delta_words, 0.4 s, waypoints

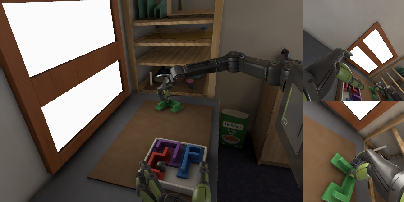R 49 525 1009, 13 98 14, -74 0 67, 8, tips 16 34 124, 24 57 125, 7 56 126, -10 40 62, -21 39 57. L 25 287 268, -6 4 100, 100 8 6, 96, tips 15 12 123, 21 -106 124, 4 -106 125, -13 -107 122, -28 -104 102. Base. Camera 570, -3 46 89, 100 6 0

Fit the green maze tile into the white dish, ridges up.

R right 2 up 52 near 19 ccw 7 close 8t501512496i499495498m499493497r500500497l500500497 L right 0 tipaway 0
